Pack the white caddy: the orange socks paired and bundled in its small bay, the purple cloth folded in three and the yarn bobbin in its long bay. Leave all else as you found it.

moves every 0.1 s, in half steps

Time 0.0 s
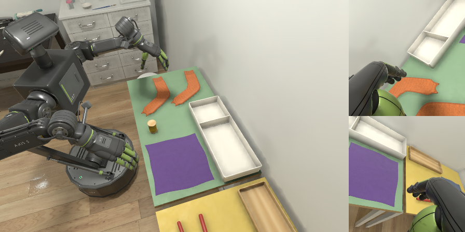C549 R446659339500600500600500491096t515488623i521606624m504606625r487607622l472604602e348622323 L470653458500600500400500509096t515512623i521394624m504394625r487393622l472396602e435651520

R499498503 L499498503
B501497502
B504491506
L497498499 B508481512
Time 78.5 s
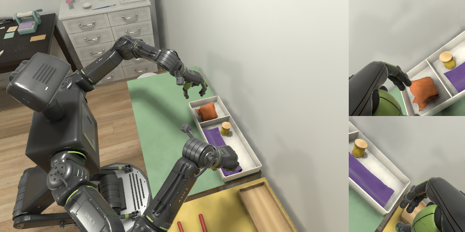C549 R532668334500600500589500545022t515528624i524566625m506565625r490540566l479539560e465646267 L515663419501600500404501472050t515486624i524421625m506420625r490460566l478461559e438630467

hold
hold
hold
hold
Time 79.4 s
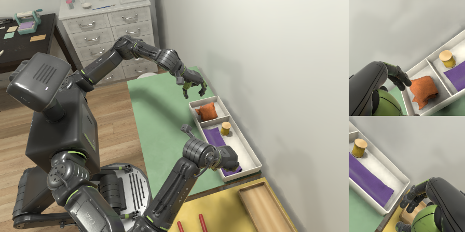C549 R532668334500600500589500545022t515528624i524566625m506565625r490540566l479539560e465646267 L515664419500600500404500472050t515486624i524421625m506420625r490460566l478461559e438630467

done
